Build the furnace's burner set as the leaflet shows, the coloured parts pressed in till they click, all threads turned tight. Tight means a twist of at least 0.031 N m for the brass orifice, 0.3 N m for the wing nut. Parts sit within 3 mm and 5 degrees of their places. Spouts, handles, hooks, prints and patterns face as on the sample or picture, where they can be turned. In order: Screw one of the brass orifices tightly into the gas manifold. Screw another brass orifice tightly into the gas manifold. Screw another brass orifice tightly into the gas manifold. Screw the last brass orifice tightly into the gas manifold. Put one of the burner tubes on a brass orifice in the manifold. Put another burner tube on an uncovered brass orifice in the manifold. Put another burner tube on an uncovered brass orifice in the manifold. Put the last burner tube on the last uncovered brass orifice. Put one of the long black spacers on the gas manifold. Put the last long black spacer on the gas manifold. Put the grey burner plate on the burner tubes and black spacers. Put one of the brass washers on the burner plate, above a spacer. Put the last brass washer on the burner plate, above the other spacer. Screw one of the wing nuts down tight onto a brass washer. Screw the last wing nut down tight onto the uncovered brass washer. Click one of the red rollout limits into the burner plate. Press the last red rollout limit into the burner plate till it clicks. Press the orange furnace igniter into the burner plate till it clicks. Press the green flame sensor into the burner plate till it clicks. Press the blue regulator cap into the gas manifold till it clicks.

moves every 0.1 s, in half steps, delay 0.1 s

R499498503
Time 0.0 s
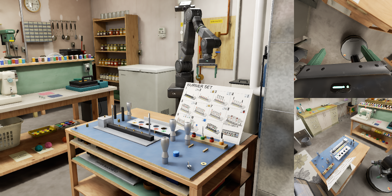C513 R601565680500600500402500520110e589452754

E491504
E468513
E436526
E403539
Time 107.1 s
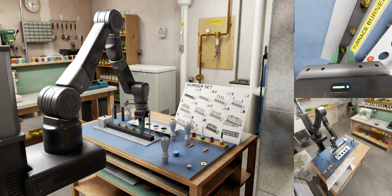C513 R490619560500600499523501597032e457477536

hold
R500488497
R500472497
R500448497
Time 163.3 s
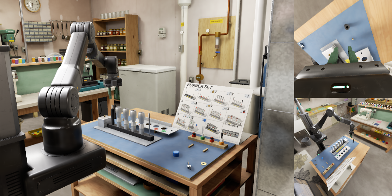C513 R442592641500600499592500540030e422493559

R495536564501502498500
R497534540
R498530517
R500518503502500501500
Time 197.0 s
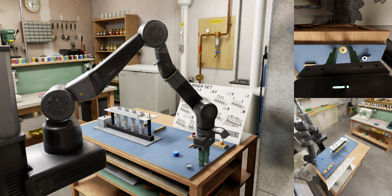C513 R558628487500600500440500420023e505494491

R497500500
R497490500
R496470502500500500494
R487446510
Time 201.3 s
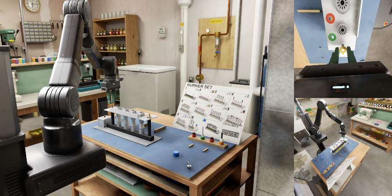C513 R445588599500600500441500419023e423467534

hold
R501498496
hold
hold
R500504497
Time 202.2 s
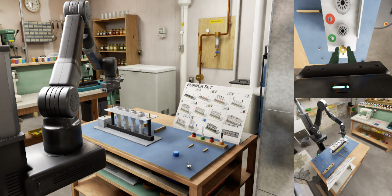C513 R446590598500600500441500419023e424468535

hold
hold
R500510497
R500520497
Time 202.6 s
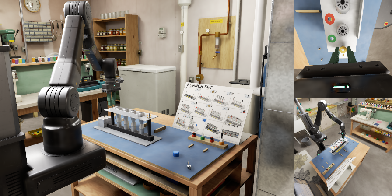C513 R446591598500600500441500419023e424468535

R500522497
R501518496
hold
R500502497
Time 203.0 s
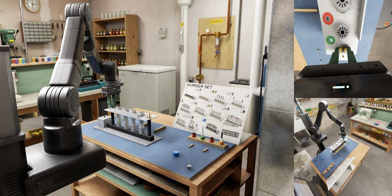C513 R446595598500600500441500419023e424470538

hold
hold
R500498497500500500510
R500498497500500500509
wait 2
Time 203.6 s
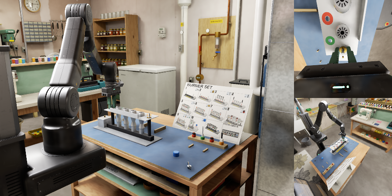C513 R446596598500600500441500419025e424470538

hold
hold
R500494497
R500478497
R498460499500496500500
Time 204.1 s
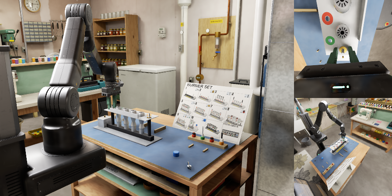C513 R446595598500600500441500419032e424470538

R489454498500486500500
R477460499500472500500
R460476500500452500500
R449492501500436500500
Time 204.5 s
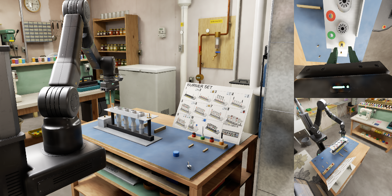C513 R442586599500600500454500411032e421466533

R441506502500428500500
R438514502500424500500
R436520503502422501500
R436524503502422501500
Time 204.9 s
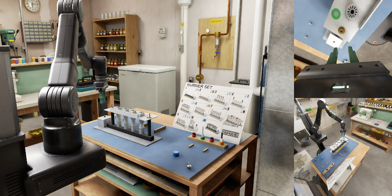C513 R429588600501600500508500400032e414467534

R438528502500422500500
R436530503500422500500
R436532503499422502500
R436534503499422502500
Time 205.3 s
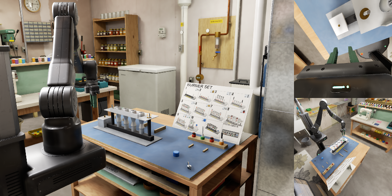C513 R415595601501600500563500422032e407470537

R438538502500422500500
R438540502502422501500
R436544503502422501500
R438546502500422500500
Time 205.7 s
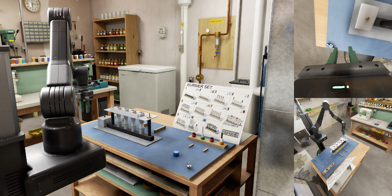C513 R402603602500600500593500464032e400474541

R443546501500430500500
R453546502502442501500
R472540502502462501500
R487532500500484500500
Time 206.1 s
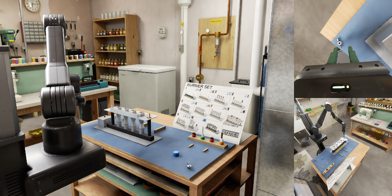C513 R390613603500600500599500515032e392481546

R497516497500496500500
hold
hold
hold
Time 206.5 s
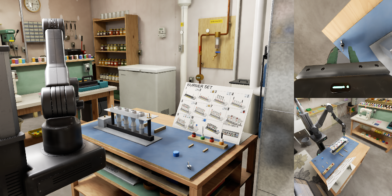C513 R388618603500600500597500523032e390484548

R501500498
hold
R501500498
R503500500
hold
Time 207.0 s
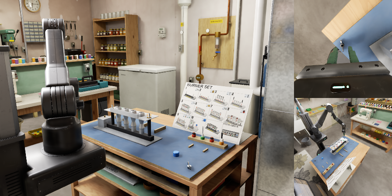C513 R388618603500600500597500523032e390484548

hold
hold
R497510497500500500496
R494524498
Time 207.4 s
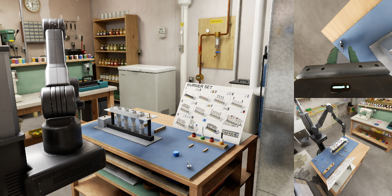C513 R388619603500600500597500523032e390485549

R496530499
R498528499
R500526497
R498522499
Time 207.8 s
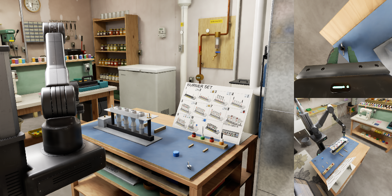C513 R388626603500600500597500523028e388489552

R500514497
R501504498
R501498498
hold
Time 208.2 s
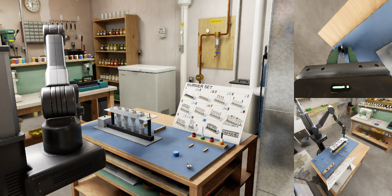C513 R388628603500600500597500523028e388491553

hold
hold
hold
R498496499
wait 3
R501498498500500500482
hold
hold
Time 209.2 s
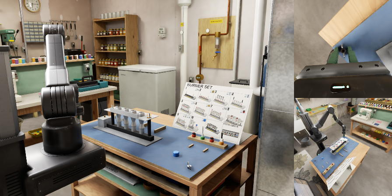C513 R387627603500600500597500523028e388491553

hold
hold
hold
R504490498500500500495
R508476497500496500500
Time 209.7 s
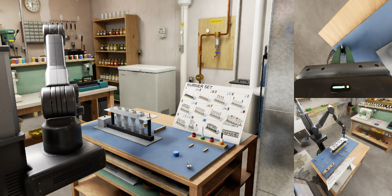C513 R388627603500600500597500523015e388491553

R522460495500484500500
R542446494500470500500
R561436494500458500500
R572432493500450500500
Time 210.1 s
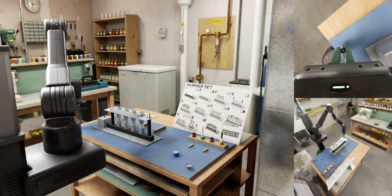C513 R396616602500600500591500542015e395482548

R577432493500446500500
R582434491500444500500
R583434492500442500500
R583436492500442500500
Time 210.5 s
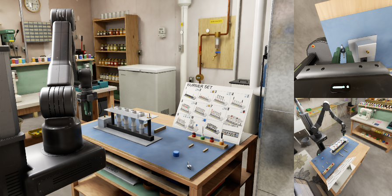C513 R414601601500600500565500576015e407472540

R583440492498440499500
R586442492498440499500
R586446492500440500500
R584450491501440498500
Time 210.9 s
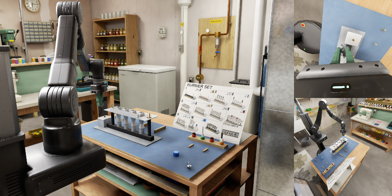C513 R432589600499600500526501597015e417467534

R573464492501448498500
R553484493500460500500
R534502495500474500500
R517514496
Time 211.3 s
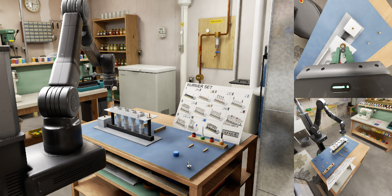C513 R444584598500600500496500600015e422465532

R504516498
hold
R500502497500498500500
hold
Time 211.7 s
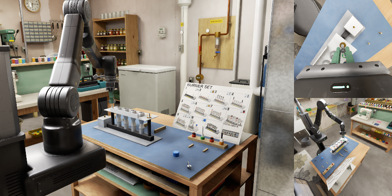C513 R445587598500600500493500600015e423466533

R500498497
R500500497
R497506497
R497512497
R500512497
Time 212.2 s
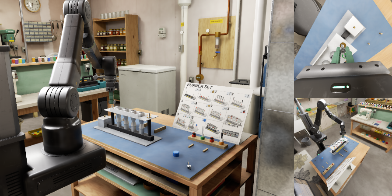C513 R445589598500600500493500600015e423467534

R500508497
hold
hold
hold
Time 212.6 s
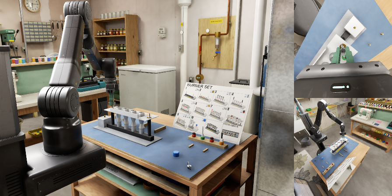C513 R445590598500600500493500600015e423468535

hold
hold
R498498496
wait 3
R498506496
R498514496
R498516496
R498514496500508500500
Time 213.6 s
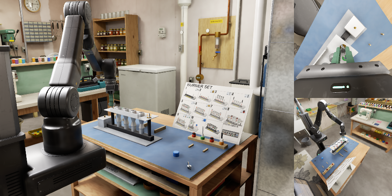C513 R445592598500600500493500600015e423468536

R498508496500546500500
R498502496500586503500
R498500496500604503500
R498500496499608502500
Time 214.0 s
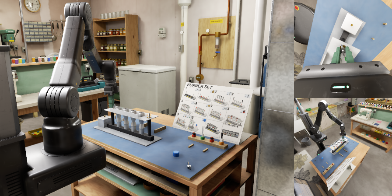C513 R445594598500600500535500594015e423469537

R498500496500610500500
R498500496500602500504
R498500493500564500500
R498500493500524500500
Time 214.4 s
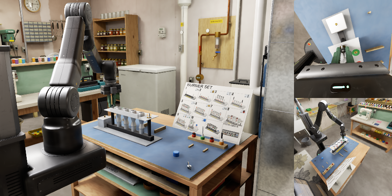C513 R445594599500600500587500550015e423469537

hold
hold
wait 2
R497500495499500502527
hold
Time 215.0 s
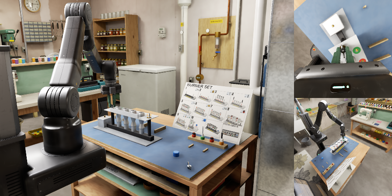C513 R445594599500600500591500540015e424469537

hold
hold
hold
hold
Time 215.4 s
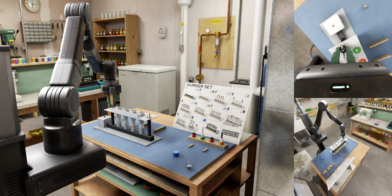C513 R445594598500600500591500540040e423469537

hold
hold
R498494496
R495484493
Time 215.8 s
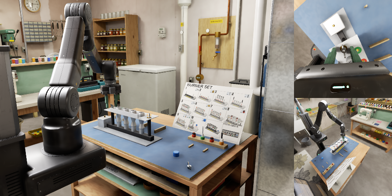C513 R445594598500600499591500540042e423469537

R493480481
R494488464
R490496457
R478498465
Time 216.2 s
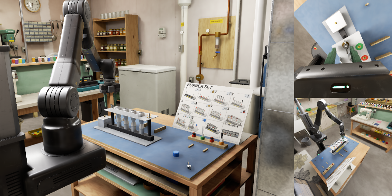C513 R444591594500600499591500540042e423466533

R465500483
R456500502500500500500
R462500523
R477498539
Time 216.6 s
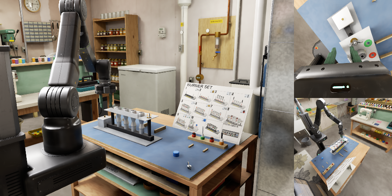C513 R437591591500600500591500540042e419465531

R496498544
R516500540
R533500523
R541498504
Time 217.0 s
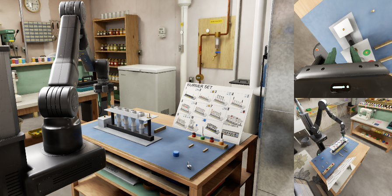C513 R437592600500600499592500540042e420469537

R541498483
R533498462
R515498452
R495500451
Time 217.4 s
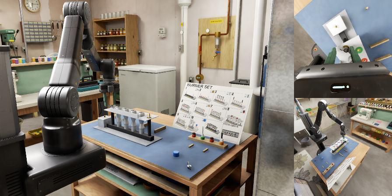C513 R444592596500600500591500541042e423466534

R476500464
R462498480
R457498500
R461498524
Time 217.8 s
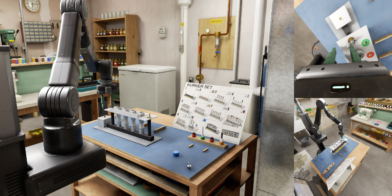C513 R440592590500600500591500540042e421464531

R477500539
R495500546
R514500539
R533498523
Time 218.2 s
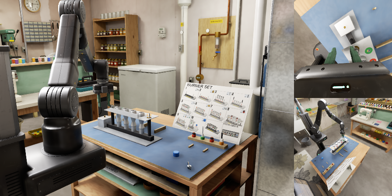C513 R435592599500600499591500540042e419468536

R541498501
R541498483
R530498468
R515498461
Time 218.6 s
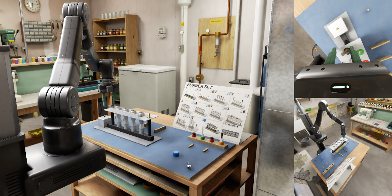C513 R442592599500600500591500541042e422469536

R507500474
R508504507
R508508525
R504512514
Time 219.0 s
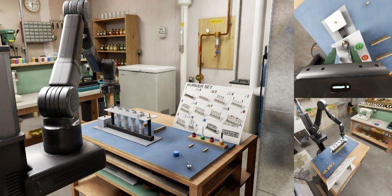C513 R445592596500600500591500540042e423468535

R500508500
hold
hold
hold
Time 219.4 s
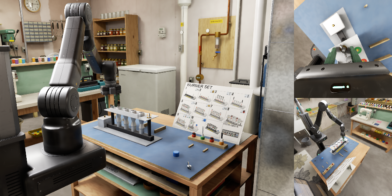C513 R445594598500600500591500540042e424469537

R500500497500500500468
hold
R501498498
hold
hold
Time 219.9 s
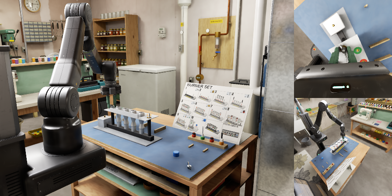C513 R446594598500600500591500540014e424469537

hold
R497498495500508500500
R498498496500544500495
R498498496500584500500
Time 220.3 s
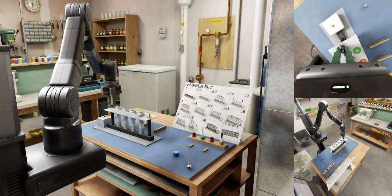C513 R446594598500600500592500538014e424469537

R498498496500604500500
R498498496500608500500
R498498496500608500500
R498498496500608500500
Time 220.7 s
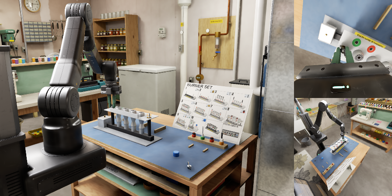C513 R446595598500600500595500470014e424469537

R497498497500608500500
R497498497500608500500
R497498497500608500500
R497498497500608500500
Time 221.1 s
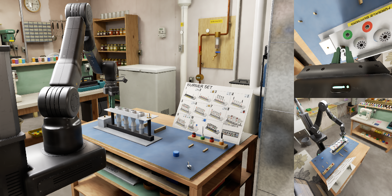C513 R446595598500600500535500406014e424469537

R497498497500608500500
R497498497498608499500
R497498497498608499500
R497498497500608500500
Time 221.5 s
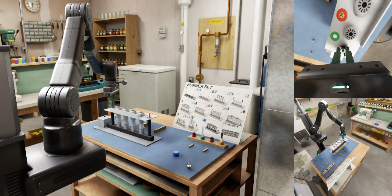C513 R446595598500600500466500406014e424469537

R497498497500608500500
R497498497500600500500
R497498497500564500500
R497498497500524500500
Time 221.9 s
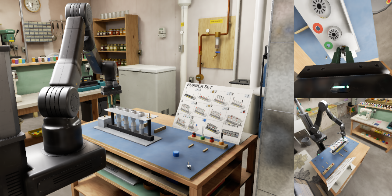C513 R446595598500600500409500457014e424469537

hold
hold
R498498499500500500524
hold
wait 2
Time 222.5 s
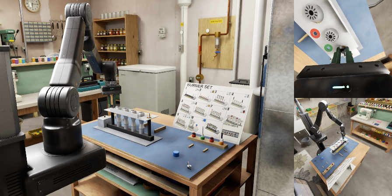C513 R446595598500600500406500467022e424469537

hold
R500498497
R500492497500492500500
R500480497500476500500
